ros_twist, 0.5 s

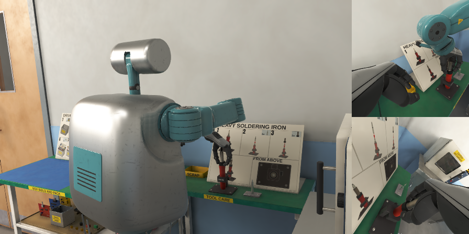R 477 -33 133, -1 0 -100, 4 -100 0, 28, tips 15 25 124, 21 68 125, 4 69 125. L 416 167 199, 7 -50 -86, -100 0 -8, 21, tips 15 -29 124, 21 -65 126, 4 -65 125. Base. Camera -626 -941 586, 67 72 -17, 72 -69 -7

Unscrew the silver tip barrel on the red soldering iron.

right_twist: {linear: {x: 0.001, y: -0.001, z: -0.002}, angular: {x: 0.00, y: -0.01, z: -0.01}}
right_gripper: {position: 0.022}
right_thumb: {thumb_x: 0.000, thumb_y: -0.001, thumb_z: 0.000}
right_index: {index_x: 0.000, index_y: -0.002, index_z: -0.001}
right_middle: {middle_x: 0.000, middle_y: -0.013, middle_z: 0.002}
left_twist: {linear: {x: 0.000, y: 0.000, z: 0.000}, angular: {x: 0.00, y: 0.00, z: 0.00}}
left_gripper: {position: 0.021}
left_thumb: {thumb_x: 0.000, thumb_y: 0.000, thumb_z: 0.000}
left_index: {index_x: 0.000, index_y: 0.000, index_z: 0.000}
left_middle: {middle_x: 0.000, middle_y: 0.000, middle_z: 0.000}
cmd_vel: {linear: {x: 0.000, y: 0.000}, angular: {z: 0.000}}
